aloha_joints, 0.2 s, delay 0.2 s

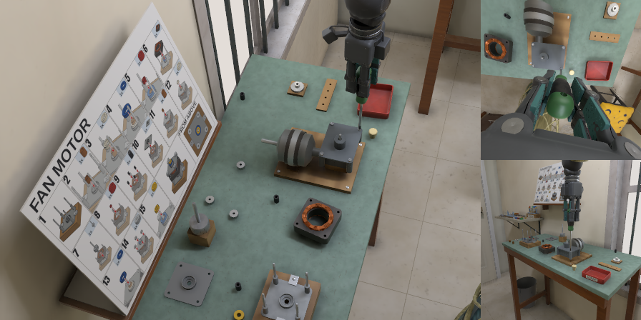R joints 115 48 63 121 -78 -75 -102, 619 -163 243, -1 0 -100, -18 -98 0, 31. Torso joints 719. Camera 446 786 1278, 27 -53 -80, -93 -34 -9
[2.007, 0.830, 1.108, 2.114, -1.369, -1.314, -1.777, 0.27, 0.719]

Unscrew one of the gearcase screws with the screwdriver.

[1.962, 0.837, 1.160, 2.111, -1.385, -1.350, -2.609, 0.18, 0.718]
